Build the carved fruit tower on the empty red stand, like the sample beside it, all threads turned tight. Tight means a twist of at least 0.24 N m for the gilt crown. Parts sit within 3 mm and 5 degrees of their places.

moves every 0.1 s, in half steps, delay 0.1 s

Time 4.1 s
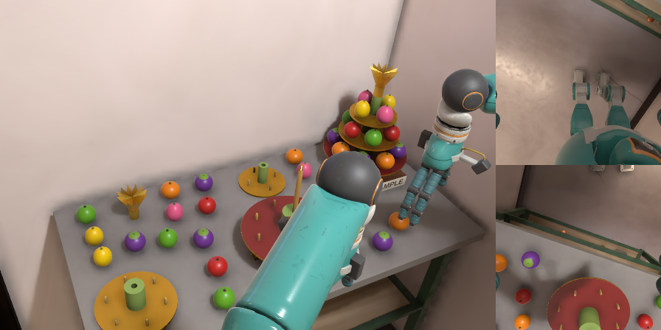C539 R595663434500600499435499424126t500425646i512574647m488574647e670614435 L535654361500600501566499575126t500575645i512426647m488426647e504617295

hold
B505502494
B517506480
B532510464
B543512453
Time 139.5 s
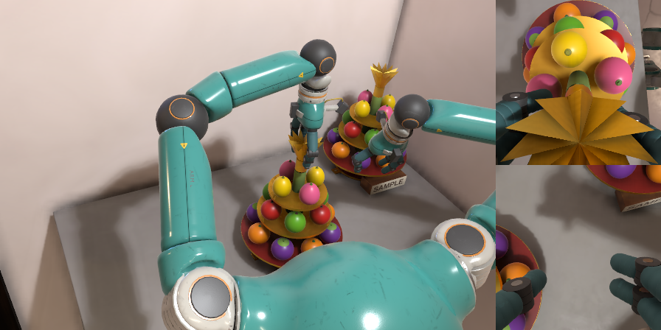C539 R586694496490592537597501524052t500465646i512534647m488534647e663644451 L541672477501600500528500404042t500530645i512471646m488472646e477630440

L500500500500392500500e503476488
L500500500500392500500
L500498500500392500500
L500500500500390500500
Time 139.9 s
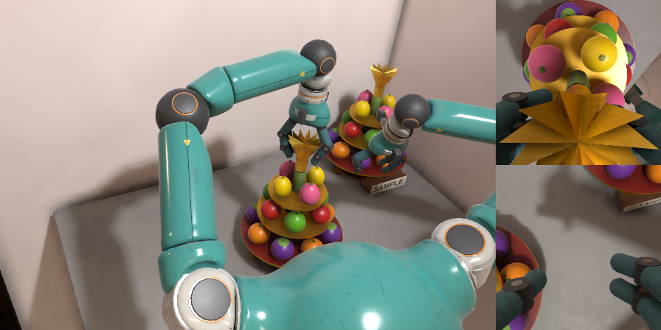C539 R586693496490592537597501524052t500465646i512534647m488534647e663644451 L540672478500600501589500455042t500530645i512471646m488471646e478625437

L500500500500390500500e506476485
L500500500500392500500
L500500500500392500500
L500500500500392500500e509474483
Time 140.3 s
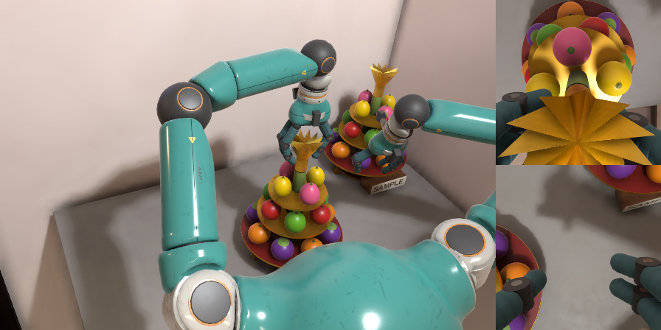C539 R586694496490592537597501524052t500465646i512534647m488534647e663644451 L541672478500600501594499535042t500530645i512471646m488471646e479621434

L500500500500392500500
L499500498500392500500
L500500500500392500500e507490492
L500498500500392500500
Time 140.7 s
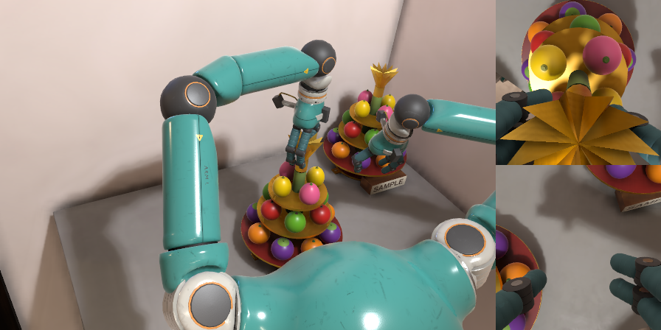C539 R586694496490592537597501524052t500465646i512534647m488534647e663644451 L540672477500600501538499592042t500530645i512471646m488471646e481616431

L500500500500392500500e502498499
L502498499500392500500e498504504
L500502500499390498500
L500502500500390500500e500500500
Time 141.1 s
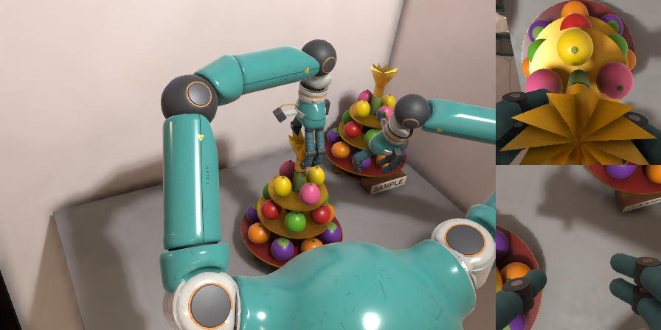C539 R586693496490592537597501524052t500465646i512534647m488534647e663644451 L541672477500600501458500591042t500530645i512471646m488471646e482615430

L500500500498392501500e500504503
L500500500498392501500e500504503
L500498500500392500500
L500500500500394500500t500499500i500501500m500501500
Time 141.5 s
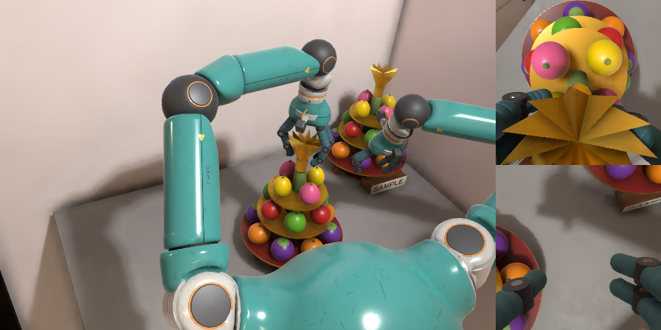C539 R586693496490592537597501524052t500465646i512534647m488534647e663644451 L541672477500600500405500531042t500530645i512471646m488471646e482615431

L500500500500420500500t500490500i500510500m500510500
L500500500500458500500t500495499i500503499m500503499
L500500500500488500500t500499500i500501500m500501500
L502502499500508500500t500502500i500504500m500504500
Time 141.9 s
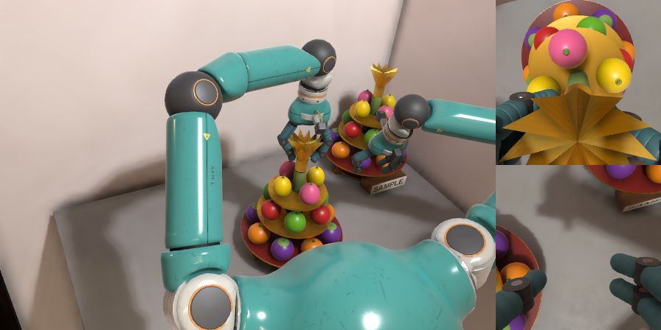C539 R586694496490592537597501524052t500465646i512534647m488534647e663644451 L540672478500600500401500483032t500525645i512476646m488476646e484612428

L502502499500542500500i500504501m500503501
L500500500500580500500m500504500
L498500501500602500500t500498500i500501500m500501500
L498500501500608500500t500485495i500510496m500510496
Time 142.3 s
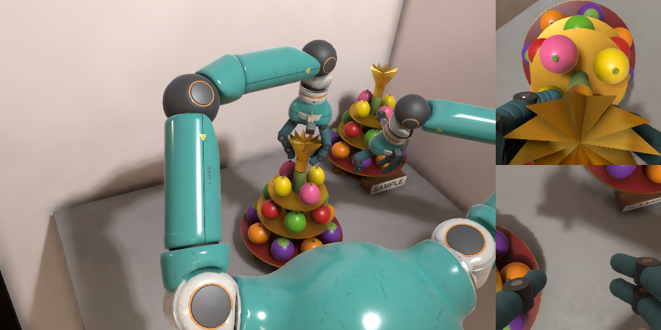C539 R586694496490592537597501524052t500465646i512534647m488534647e663644451 L541672477500600500403500524031t500527645i512478647m488479647e482614430

L498500501502608499500t500473489i500519492m500519492
L500500500502608499500t500470486i500523491m500523491
L500500500500608500500t500473487i500519493m500518493e493518510
L500498500500608500500t500479491i500513496m500513496
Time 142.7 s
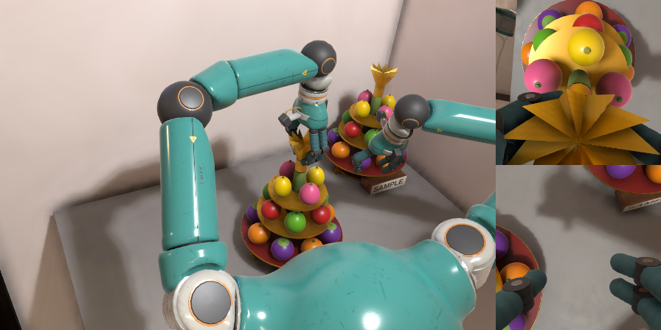C539 R586694496490592537597501524052t500465646i512534647m488534647e663644451 L541672477500600501452499587021t500521644i512484644m488484644e479620434

L498498501500610500500t500481493i500511497m500511497
L498498501500610500500t500481493m500510497
L498498501500608500500t500479491i500513496m500513496
L498498501500608500500t500475489i500516494m500515495
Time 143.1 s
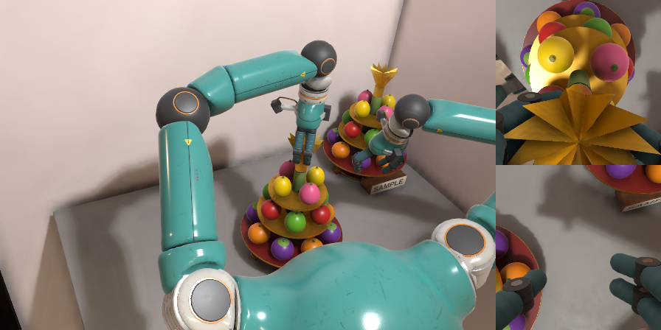C539 R586693496490592537597501524052t500465646i512534647m488534647e663644451 L541672477500600501541499591021t500522644i512483644m488484644e478626437

L500498503499608498500t500473487i500518493m500517494
L501498502499608498500t500472487e499516508
L501498502500608500500m500518493
L501498502500610500500t500473487
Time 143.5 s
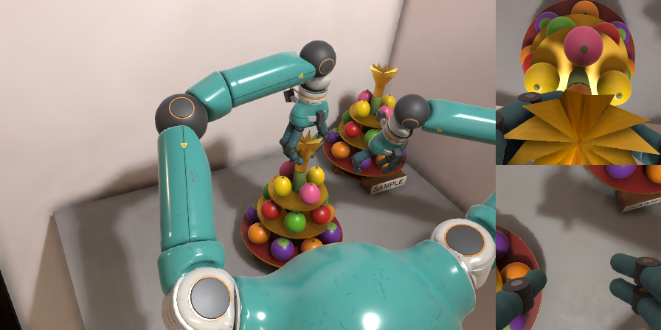C539 R586693496490592537597501524052t500465646i512534647m488534647e663644451 L540672477501600501591499542021t500521644i512483644m488484644e477629439

L501498502500608500500
L501498502500608500500
L501498502500608500500e501502502
L501498502500610500500e503492498
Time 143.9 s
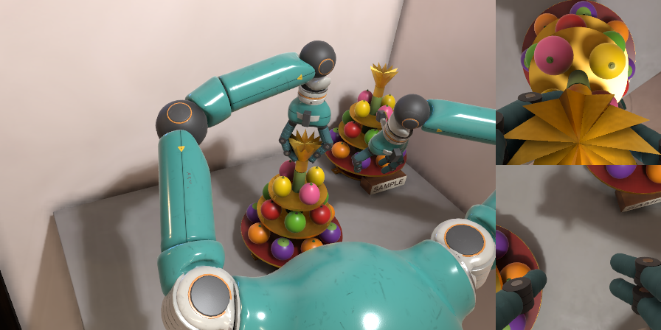C539 R586693496490592537597501524052t500465646i512534647m488534647e663644451 L540672477501600501593500462021t500521644i512484644m488484644e477634441

L501498502500610500500
L501498502500608500500e503498500
L501498502500608500500
L503498500500608500500e502498499
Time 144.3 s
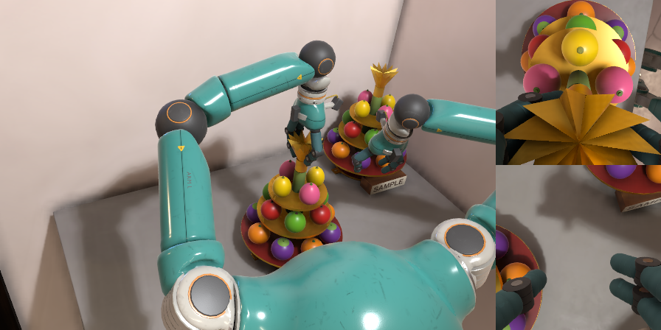C539 R586693496490592537597501524052t500465646i512534647m488534647e663644451 L540672477501600501535501406021t500522644i512484644m488484644e477633441

L503498500500608500500m500517494e505490496
L502496499500610500500t500475488i500516494m500515495
L502496499500610500500t500488496i500507498m500507498
L502496499500608500500t500501500i500499500m500499500
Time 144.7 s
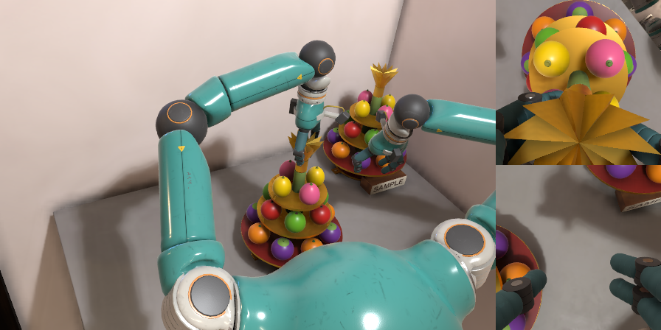C539 R586694496490592537597501524052t500465646i512534647m488534647e663645451 L540672478501600500455501411021t500522644i512484644m488484644e477634441

L502496499500576500500t500501500i500498500m500498500
L500498500501532502500t500502500i500497500m500497500
L500498500t500502500i500497500m500497500
L500498500500500500500t500504500i500493501m500493501
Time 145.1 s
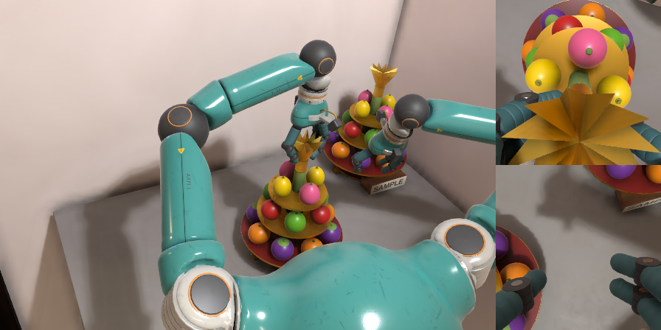C539 R586693496490592537597501524052t500465646i512534647m488534647e663644451 L540672478500600501421501439029t500526644i512480644m488480644e478636443

Lt500506501i500492502m500491502
L500500500500474500500t500506501e499490496
L500502500500432500500t500502501i500496501
L499500498500402500500t500499500
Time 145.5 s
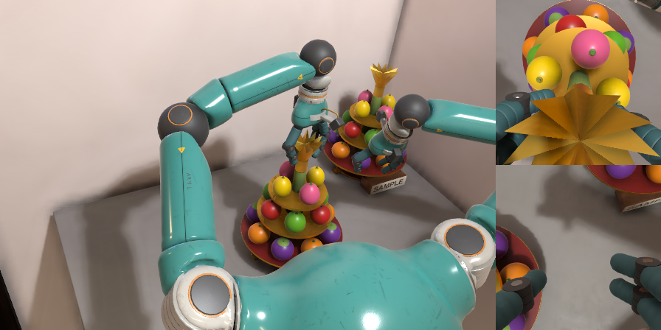C539 R586693496490592537597501524052t500465646i512534647m488534647e663644451 L541672478501600501431501428042t500532645i512473646m488473646e477636442

L499500498500394500500
L500500500500392500500t500499500e499478488
L500502500500392500500
L500500500500392500500
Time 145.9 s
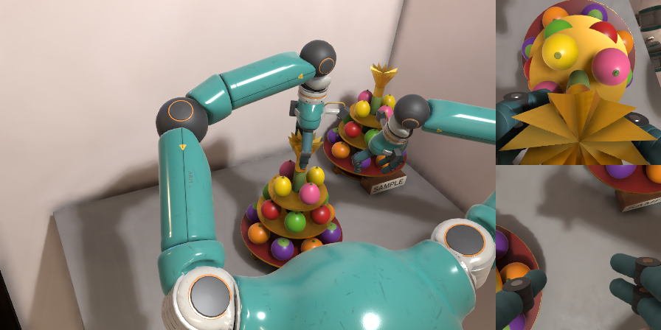C539 R586694496490592537597501524052t500465646i512534647m488534647e663644451 L540672478500600501504501400042t500530645i512472646m488472646e477632440

L500500500499392498500
L500498500499390498500e504476489
L500500500500390500500
L500500500500392500500
